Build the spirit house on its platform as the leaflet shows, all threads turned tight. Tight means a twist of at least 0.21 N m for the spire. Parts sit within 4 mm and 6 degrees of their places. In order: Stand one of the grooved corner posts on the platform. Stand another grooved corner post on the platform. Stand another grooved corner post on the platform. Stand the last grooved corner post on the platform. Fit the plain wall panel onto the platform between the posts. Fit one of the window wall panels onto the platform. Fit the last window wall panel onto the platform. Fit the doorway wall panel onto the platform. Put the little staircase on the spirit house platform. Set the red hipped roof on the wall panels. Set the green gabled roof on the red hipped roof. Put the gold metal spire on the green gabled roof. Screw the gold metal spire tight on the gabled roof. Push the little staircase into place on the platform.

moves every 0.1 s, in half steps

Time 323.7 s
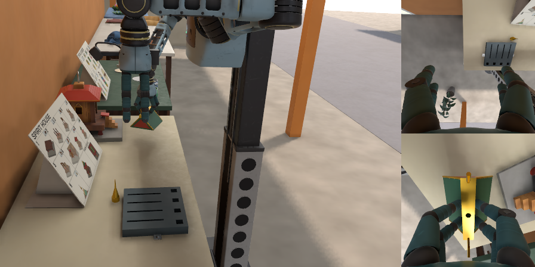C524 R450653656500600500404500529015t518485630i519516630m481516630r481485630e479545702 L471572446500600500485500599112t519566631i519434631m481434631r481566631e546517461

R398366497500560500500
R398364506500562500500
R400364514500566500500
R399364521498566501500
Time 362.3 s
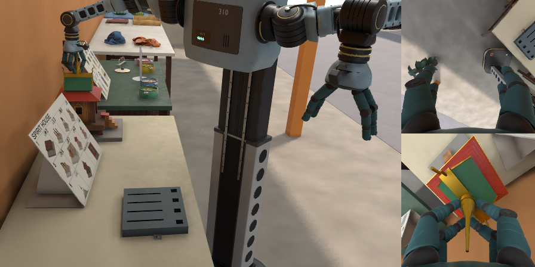C524 R368615671500600500445500417021t518481631i519519631m481506627r481493627e439534657 L581572436500600500425500566112t519566631i519434631m481434631r481566631e629518495

R521498515500644500500
R524498512500642500500
R525498506500642500500
R526498502500642500500
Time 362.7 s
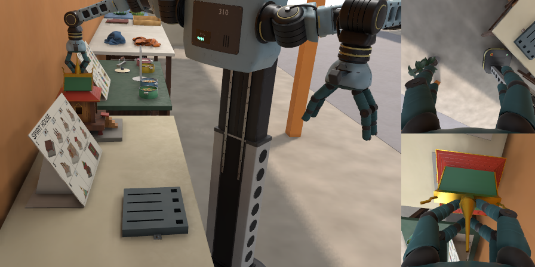C524 R372615673500600500402500480021t518481631i519519631m481506627r481493627e442533659 L581572436500600500425500566112t519566631i519434631m481434631r481566631e629518495

R526498496500644500500
R525498491500644498500
R524498487500644498500
R520498484500644500500
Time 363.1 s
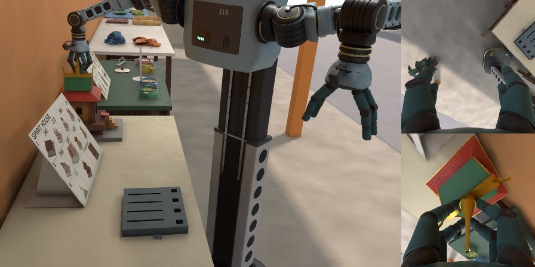C524 R375615673500600500416500555021t518481631i519519631m481506627r481493627e445530661 L581572436500600500425500566112t519566631i519434631m481434631r481566631e629518495

R517498481500642500500
R513498478500642500500
R510498476500642500500e506488501
R504498474500644500500
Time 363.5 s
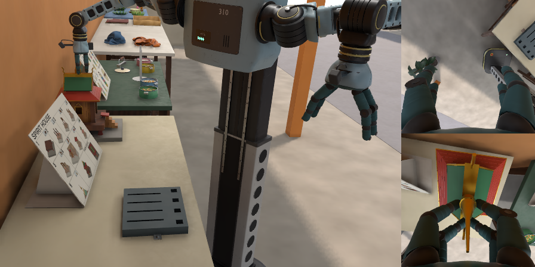C524 R377615670500600500479500598021t518481631i519519631m481506627r481493627e446527661 L581572436500600500425500566112t519566631i519434631m481434631r481566631e629518495

R500498475500644500500
R495498476500644500500
R491498479500644500500
R486498482500640500500
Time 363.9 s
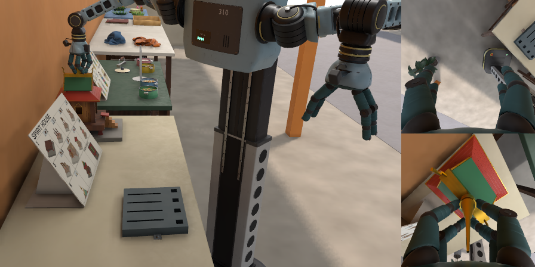C524 R377615666500600500555500584021t518481631i519519631m481506627r481493627e445526660 L581572436500600500425500566112t519566631i519434631m481434631r481566631e629518495

R485498486500624500500
R488498491500600500500
R493498494500564500500
R497498497500534500500
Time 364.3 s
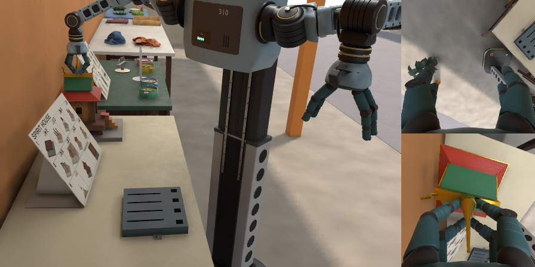C524 R374615664500600500592500539021t518481631i519519631m481506627r481493627e442525659 L581572436500600500425500566112t519566631i519434631m481434631r481566631e629518495

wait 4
Rt500505499i500492498m500498500r500502500
Rt500499500i500499500m500499500r500499500
Rt500498500i500502500m500502500r500498500
Rt500496500i500504500m500504500r500496500
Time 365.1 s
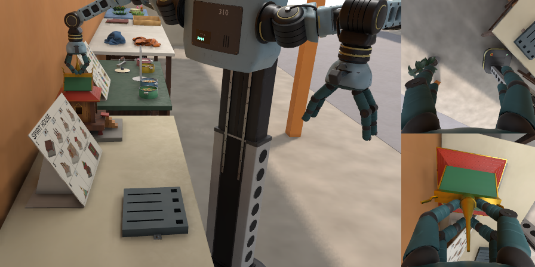C524 R374615664501600500594500533024t518480631i519520632m481507628r481492627e442525658 L581572436500600500425500566112t519566631i519434631m481434631r481566631e629518495

hold
Rt500498500
Rt500501500i500500499m500508502r500493502
Rt500501500m500510503r500491503
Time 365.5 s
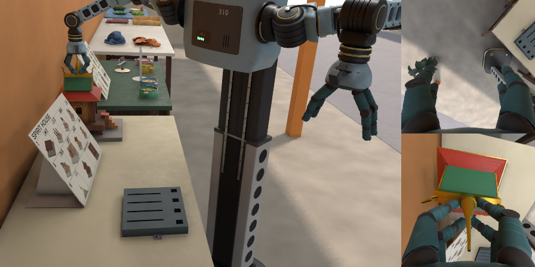C524 R374615664500600500594500533030t518477631i519523631m481511628r481488628e442525658 L581572436500600500425500566112t519566631i519434631m481434631r481566631e629518495

R504500501500486502500t500497500i500503500m500513503r500487503
R507500504500462502500m500511502
R513500507500428500500r500493501
R516498512500392500500
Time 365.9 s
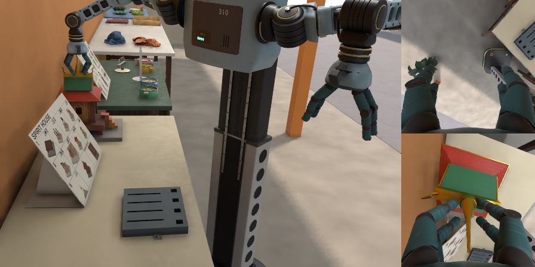C524 R375615664500600500588500548034t518475631i519525631m481524631r481476631e443525659 L581572436500600500425500566112t519566631i519434631m481434631r481566631e629518495

R517498516500368500500r500498500
R514498520500354500500e520508513
R511500521500348500500m500501500r500499500e518514512
R507500524500346500500
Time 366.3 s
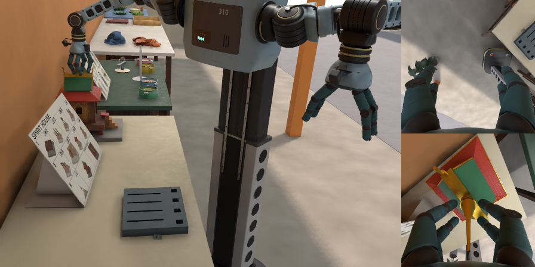C524 R377615667500600500532500595035t518474631i519526631m481525631r481475631e445526661 L581572436500600500425500566112t519566631i519434631m481434631r481566631e629518495

R501500523498346500500
R496498524498348500500
R491498520498348500500
R487500520500346500500
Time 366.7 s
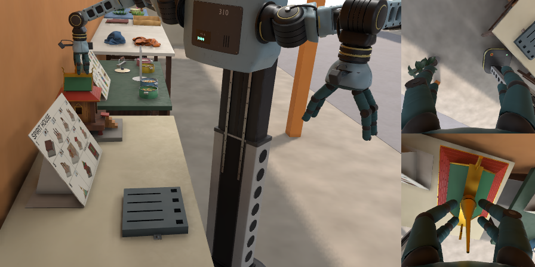C524 R377615671500600500451500587035t518474631i519526631m481526631r481474631e446529661 L581572436500600500425500566112t519566631i519434631m481434631r481566631e629518495

R484500515500346500500
R481500512500346502500
R478498507500346500500
R477498503500346500500
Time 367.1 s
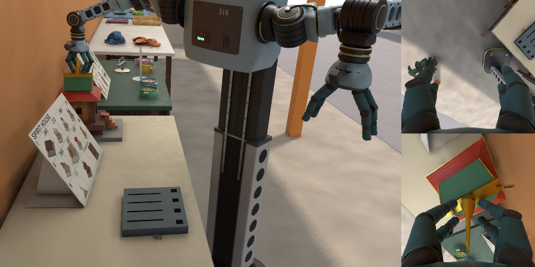C524 R374615673500600500402500521035t518474631i519526631m481526631r481474631e443531660 L581572436500600500425500566112t519566631i519434631m481434631r481566631e629518495

R476500496500346500500
R479500493500346500500
R482500488500346500500
R485498484500346500500
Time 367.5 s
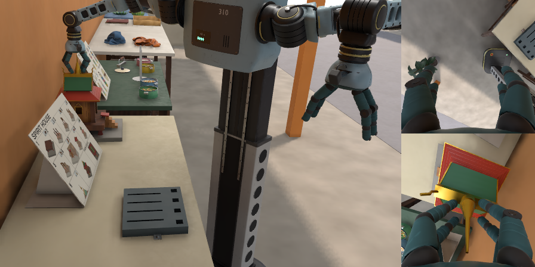C524 R370615672500600500419500441035t518474631i519526631m481526631r481474631e440534658 L581572436500600500425500566112t519566631i519434631m481434631r481566631e629518495

R486498480500346502500
R491498477498348501500
R495498476498348500500
R502500476500348500500e505506505
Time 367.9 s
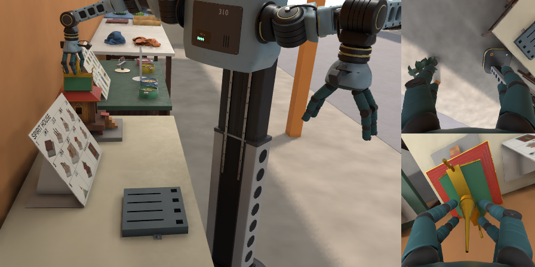C524 R368615669500600500490500401035t518474631i519526631m481526631r481474631e439534657 L581572436500600500425500566112t519566631i519434631m481434631r481566631e629518495

R507500477500346500500e512504511
R513500478500346500500e518504512
R514498483500358500500t500502499i500496499m500497499r500503499
R515498487500378500500t500506499i500491498m500491498r500508498
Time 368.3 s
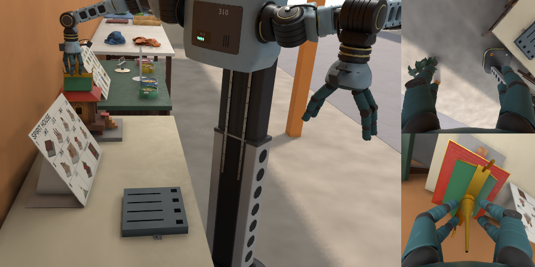C524 R369615665500600500567500425035t518475631i519525631m481526631r481475631e441535659 L581572436500600500425500566112t519566631i519434631m481434631r481566631e629518495

R512498491500412500500t500502500i500496499m500497500r500503500
R507498496498448500500t500504500i500493499m500493499r500507499
Rt500498501i500504501m500504501r500497501
hold
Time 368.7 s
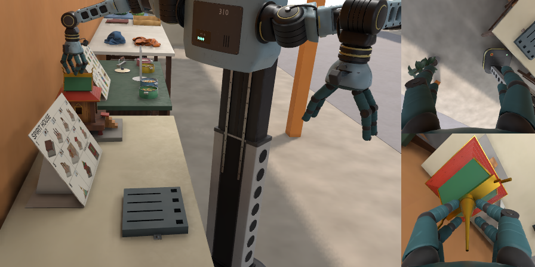C524 R371615664500600500590500456026t518478631i519520630m481520630r481480630e443535660 L581572436500600500425500566112t519566631i519434631m481434631r481566631e629518495

Ri500505501r500495501
hold
Ri500501500
R502500499
Rt500505500i500495500m500496500r500504500
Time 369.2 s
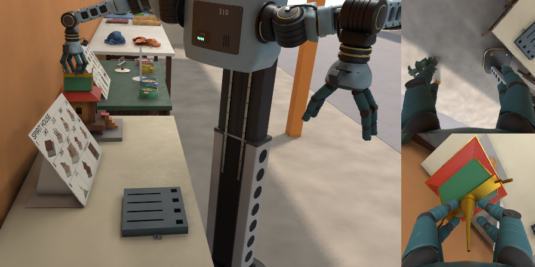C524 R370615664500600500590500457032t518476631i519524631m481524631r481476631e442535660 L581572436500600500425500566112t519566631i519434631m481434631r481566631e629518495

hold
Rt500505500i500495500m500496500r500504500
R502498500t501500500i500495500m500496500r500504500
Ri500499500m500496500r500504500
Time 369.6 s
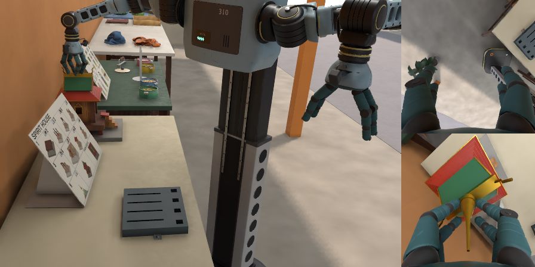C524 R371615664500600500590500457024t518479631i519520631m481520631r481481631e443535660 L581572436500600500425500566112t519566631i519434631m481434631r481566631e629518495

Rm500496501r500504501
Rt500502499i500498499m500499500r500501500
Rt500506498i500492497m500495498r500505498
Rt500510497i500486495m500490496r500510496
Rt500511497i500484494m500488495r500512495
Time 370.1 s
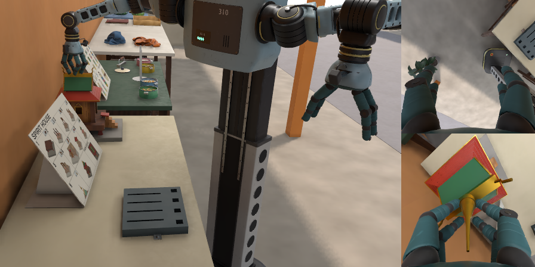C524 R371615664500600500590500457022t519481631i519519631m481514630r481486630e443535660 L581572436500600500425500566112t519566631i519434631m481434631r481566631e629518495

R502498500500504500500
R498498501500524500500i500484495
R495498503502550500500
R490498508502586500500
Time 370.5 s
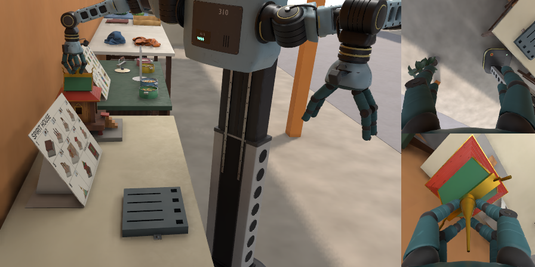C524 R370615664500600500585499448021t519481631i519519631m481507627r481493627e442535659 L581572436500600500425500566112t519566631i519434631m481434631r481566631e629518495

R489498512502612500500
R488498518500632500500
R491498520500640500500
R494500523500642500500
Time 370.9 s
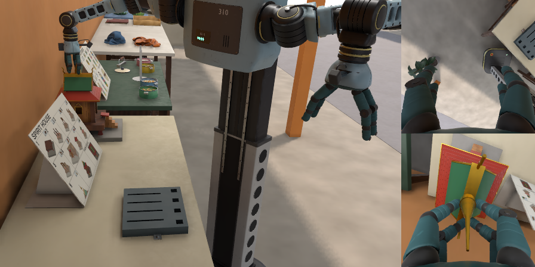C524 R368615667500600500536500407021t519481631i519518631m481507627r481493627e440535658 L581572436500600500425500566112t519566631i519434631m481434631r481566631e629518495

R500500525502642500500
R505498524502642500500
R509498523502642500500e504502507
R514498520502644500500
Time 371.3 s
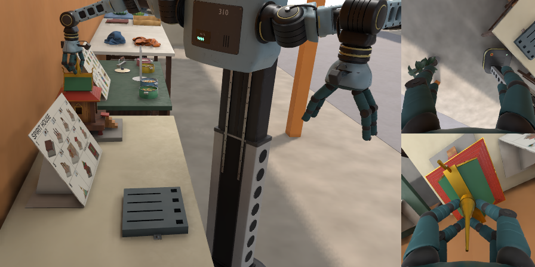C524 R368615670500600500460500408021t519481631i519518631m481507627r481493627e439534657 L581572436500600500425500566112t519566631i519434631m481434631r481566631e629518495

R518498519500644500500
R521500515500644500500
R524500510500642500500
R525500506500642500500
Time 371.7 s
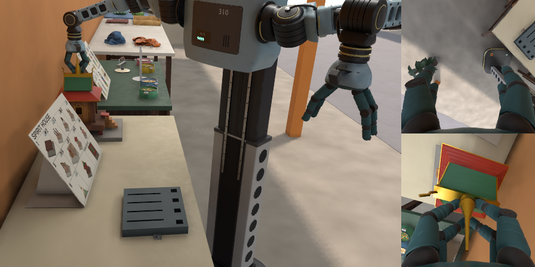C524 R371615673500600500407500463021t519481631i519518631m481507627r481493627e441534659 L581572436500600500425500566112t519566631i519434631m481434631r481566631e629518495

R526500502500642500500
R526500496500644498500
R525500491500644498500
R524500487500644498500
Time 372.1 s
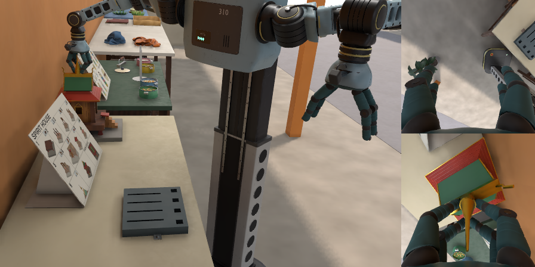C524 R374615673500600500408500539021t519481631i519518631m481507627r481493627e444531661 L581572436500600500425500566112t519566631i519434631m481434631r481566631e629518495

R520500484500644500500
R517500481500642500500e511488507
R513498478500642500500
R508498475500642500500
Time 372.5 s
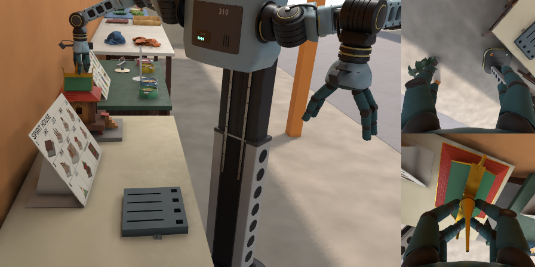C524 R377615670500600500462500593021t519481631i519518631m481507627r481493627e446528662 L581572436500600500425500566112t519566631i519434631m481434631r481566631e629517495

R504500474500644500500
R500500475500644500500
R495500476500644500500
R489498479500642500500
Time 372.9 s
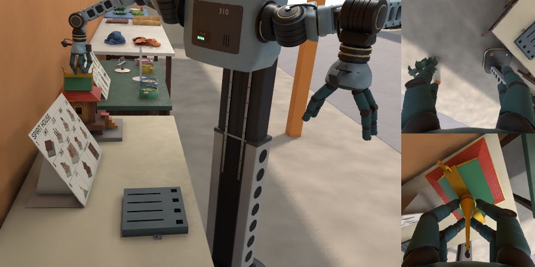C524 R377615667500600500539500592021t519481631i519518631m481507627r481493627e445526661 L581572436500600500425500566112t519566631i519434631m481434631r481566631e629517495

R486500482500640500500
R485500486500624500500
R488500491500602500500
R494500492498570500500
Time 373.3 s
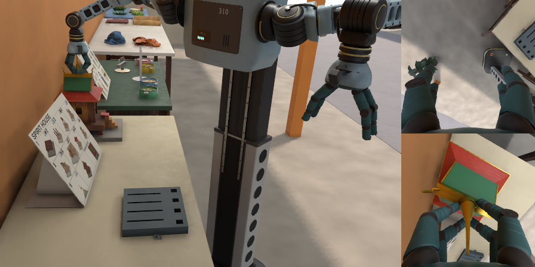C524 R375615665500600501587500549026t513480631i519522632m481507627r481493627e443525659 L581572437500600500425500566112t519566631i519434631m481434631r481566631e629517495

Rt505513496i500479493m500496499r500503499
R502500490498520500500
hold
Ri500481493r500504499
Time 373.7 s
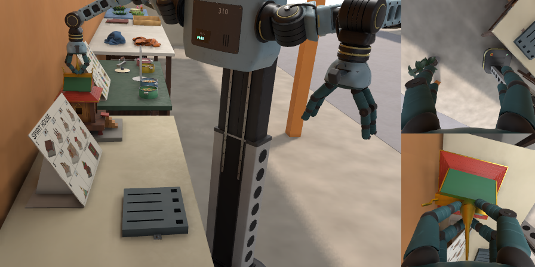C524 R374615665499600501594500535022t515482631i519520632m481506627r481493627e442525659 L581572437500600500425500566112t519566631i519434631m481434631r481566631e629517495

hold
Rt502510497i500483494m500498500r500502500
Rt502505499i500491497m500505502r500495502
Rt502499500i500500499m500513503r500487503
R504502491t502496500i500503499m500515503r500485503
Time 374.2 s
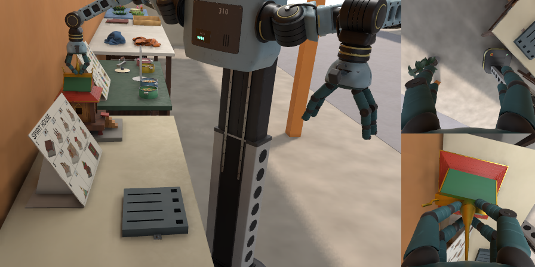C524 R374615665499600501594501534022t515482631i519520632m481513629r481487629e442525659 L581572437500600500425500566112t519566631i519434631m481434631r481566631e629517495

Rt503495500
Rt503494501i500504499m500507501
Rt504494502
Rt504493502i500505500
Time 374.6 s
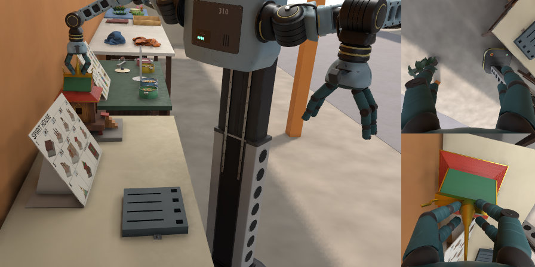C524 R374615665499600500594501534023t515481630i519520630m481522631r481478631e443525659 L581572437500600500425500566112t519566631i519434631m481434631r481566631e629517495

R504500491499494498500t505489501i500509500m500504500r500496500
R508502494499472498500t505488501i500510500
R510502500500438498500t503493500i500506500
R514500510500404500500t501500500i500500501m500502500e514508511
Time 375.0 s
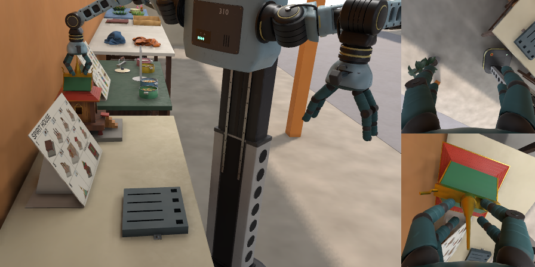C524 R375615664500600500586500551043t520470631i519529631m481525631r481475631e443525659 L581572436500600500425500566112t519566631i519434631m481434631r481566631e629517495

R515500516500382500500
R516500520498370500500t499503500i500497500
R512500519498364500500t498503500i500498500
R508498520500362500500
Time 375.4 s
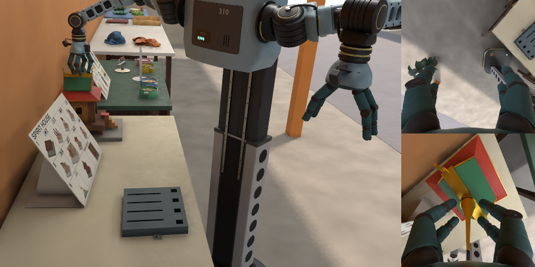C524 R377615667500600500533500594037t519473631i519526631m481526631r481474631e445526661 L581572436500600500425500566112t519566631i519434631m481434631r481566631e629517495

R504500519500372500500i500497500m500498500r500502500
R502500519500390500500t500504499i500492498m500492498r500508498
R501500513500420500500t500508498i500486497m500486497r500514497
R502500509500454500500t501500500i500499500m500501500r500499500
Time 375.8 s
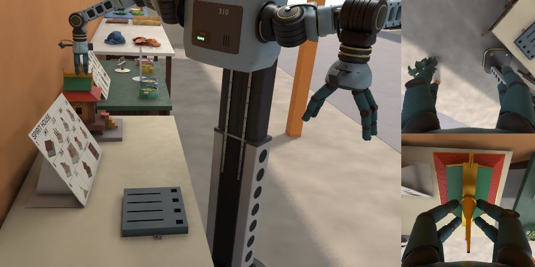C524 R377615670500600500476500597024t518479630i519519630m481517629r481483629e446528661 L581572436500600500425500566112t519566631i519434631m481434631r481566631e629517495

Rt500499501i500504501
R502498500t500497501i500507501m500507502
R500498498500498500500r500496501
Ri500502500
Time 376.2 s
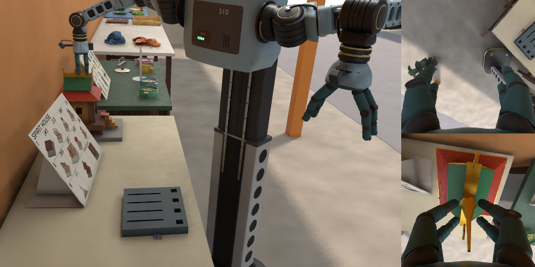C524 R377615670500600500471500596033t519476631i519525631m481524631r481476631e446528661 L581572436500600500425500566112t519566631i519434631m481434631r481566631e629517495

hold
Ri500499500
R500500502
Rt500505500i500495500m500495500r500504500
Ri500490500
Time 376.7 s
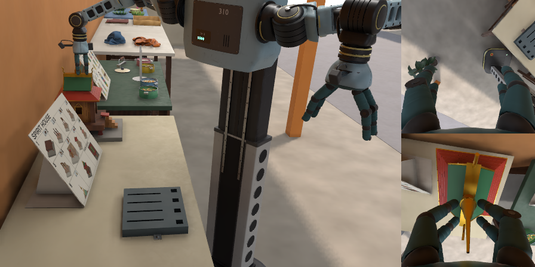C524 R377615670500600500471500596029t519478631i519523631m481522631r481477631e446528661 L581572436500600500425500566112t519566631i519434631m481434631r481566631e629517495

R500498500i500495500m500495500r500505500
Rt500505500i500495500m500495500r500504500
Rt500499500i500501500m500495500r500504500
Rt500499500r500504500
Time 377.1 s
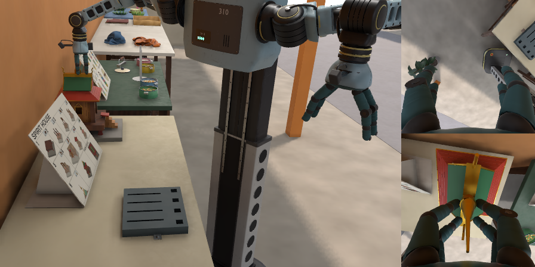C524 R377615670500600500471500596025t519479631i519521632m481516631r481482631e446528661 L581572436500600500425500566112t519566631i519434631m481434631r481566631e629517495

Rt500505498i500492497m500494498r500506498
Rt500515495i500478492m500483492r500517493
Rt500522491i500468484m500473485r500527486
Rt500522490i500467482m500475485r500525485
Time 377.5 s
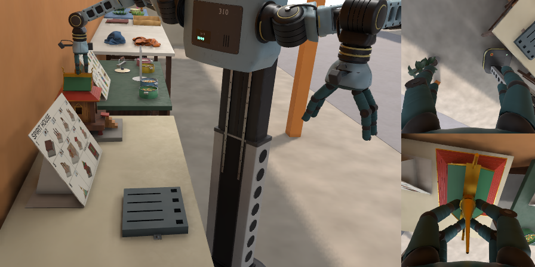C524 R377615670500600500471500596020t519482630i519518631m481505626r481494627e446528661 L581572436500600500425500566112t519566631i519434631m481434631r481566631e629517495

Rt500523490i500466482m500481489r500519489
R502498499500508500500m500482489
R502498499500516500500
R503498497500528500500
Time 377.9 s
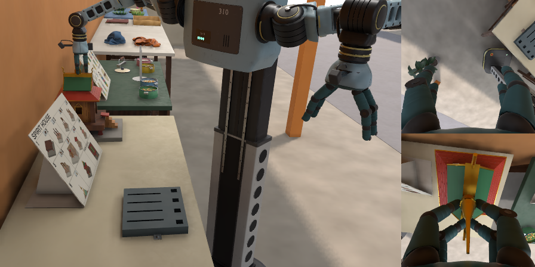C524 R377615670500600500475500597020t519482630i519518631m481504626r481494626e445528661 L581572436500600500425500566112t519566631i519434631m481434631r481566631e629517495

R501498494500534500500
R501498494500536500500
R501498494500530502500
R503498497500520502500
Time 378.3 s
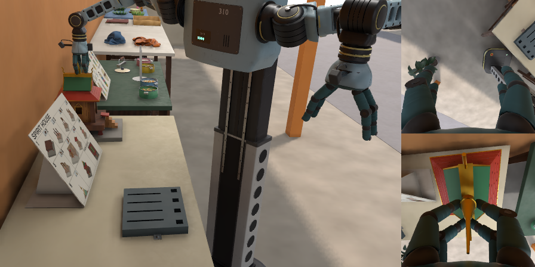C524 R377615669500600500493500600020t519482630i519518631m481504626r481494626e445527661 L581572436500600500425500566112t519566631i519434631m481434631r481566631e629517495

hold
hold
R502498500500502500500
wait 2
R500498498500508500500
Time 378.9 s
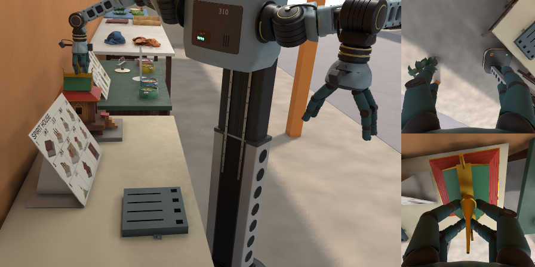C524 R377615669500600500496500600020t519482630i519518631m481504626r481494626e446527661 L581572436500600500425500566112t519566631i519434631m481434631r481566631e629517495

R500498498500518500500
R501498496500530500500
R501498494500540500500
R500498492500546500500
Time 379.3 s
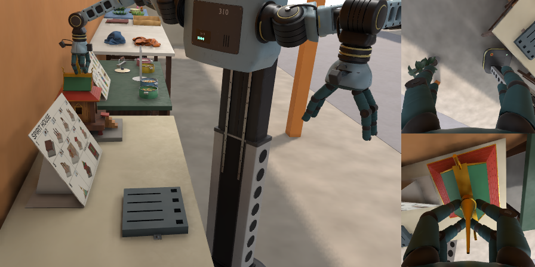C524 R377615668500600500509500600020t519482630i519518631m481504626r481494626e445527661 L581572436500600500425500566112t519566631i519434631m481434631r481566631e629517495

R500498492500548500500
R499498494500542500500
R499498494500534500500
R501498496500522500500
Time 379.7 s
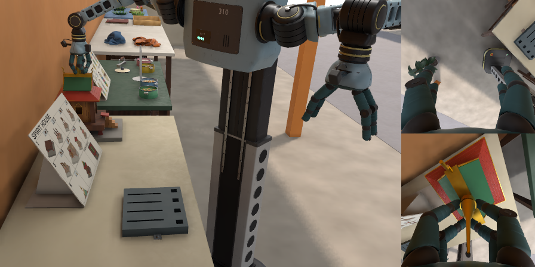C524 R377615667500600500532500595020t519482630i519518631m481504626r481494626e445526660 L581572436500600500425500566112t519566631i519434631m481434631r481566631e629517495

hold
hold
hold
hold
R500498498500508502500
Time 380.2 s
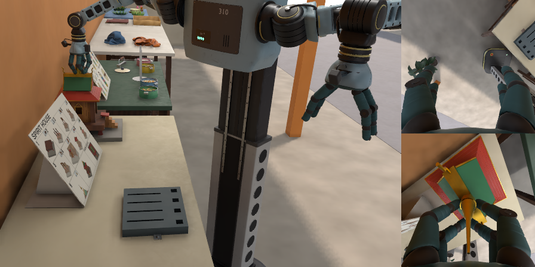C524 R377615667500600500537500593020t519482630i519518631m481504626r481494627e445526660 L581572436500600500425500566112t519566631i519434631m481434631r481566631e629517495

R500498498500518502500
R499498496500530500500
R499498496500540500500e500502500
R497498493500546500500
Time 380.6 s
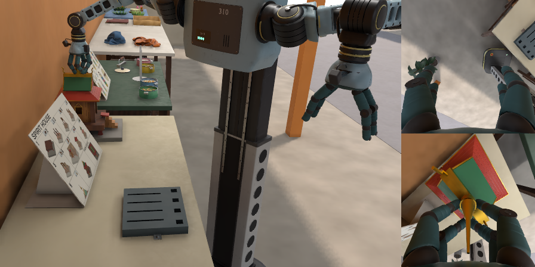C524 R376615666500600500549500587020t519482630i519518631m481504626r481494626e444526660 L581572436500600500425500566112t519566631i519434631m481434631r481566631e629517495

R497498493500548500500
R497498495500542500500
R499500496500534500500
R499500498500524500500
